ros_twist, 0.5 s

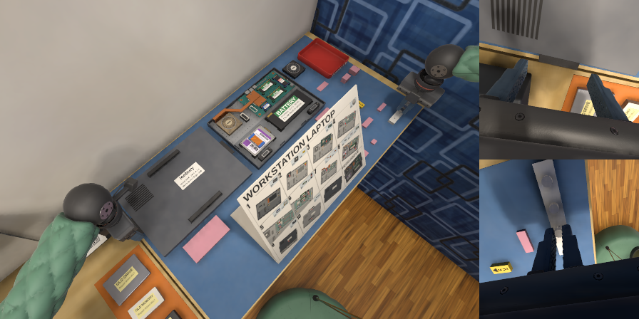R 398 -770 38, 0 0 -100, -100 1 0, 10. L 731 114 67, 0 0 -100, -100 0 0, 80. Base. Camera 401 -6 793, 31 -29 -90, -71 -70 -2

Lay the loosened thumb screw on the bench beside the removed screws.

right_twist: {linear: {x: -0.001, y: 0.001, z: -0.015}, angular: {x: 0.00, y: 0.00, z: 0.00}}
right_gripper: {position: 0.000}
left_twist: {linear: {x: -0.001, y: 0.000, z: 0.001}, angular: {x: 0.00, y: 0.00, z: 0.00}}
left_gripper: {position: 0.080}
cmd_vel: {linear: {x: 0.000, y: 0.000}, angular: {z: 0.000}}
